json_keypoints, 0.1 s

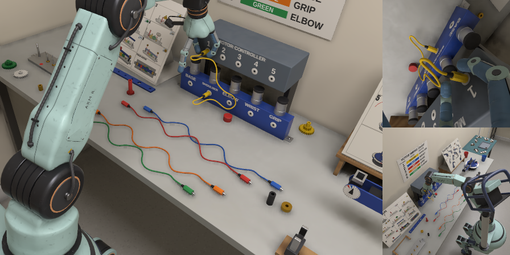R 599 84 189, 26 0 -96, 96 1 26, 87, tips 0 -102 134, 22 13 147, -23 13 146. Base. Camera -253 -500 729, 63 44 -64, 62 -78 8
{"arm": {"points": [567.9, 84.0, 304.9, 547.8, 83.5, 175.1, 650.9, 84.7, 203.1], "thumb": [0.0, -102.4, 133.5], "index": [22.4, 13.2, 146.7], "middle": [-22.5, 12.8, 146.3]}, "base": [0.0, 0.0, 0.000]}

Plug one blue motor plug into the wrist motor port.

{"arm": {"points": [558.4, 84.0, 321.9, 536.5, 83.5, 191.6, 643.3, 84.8, 220.6], "thumb": [0.0, -108.4, 130.5], "index": [23.0, 13.8, 147.4], "middle": [-22.7, 12.9, 146.2]}, "base": [0.2, 0.0, 0.000]}
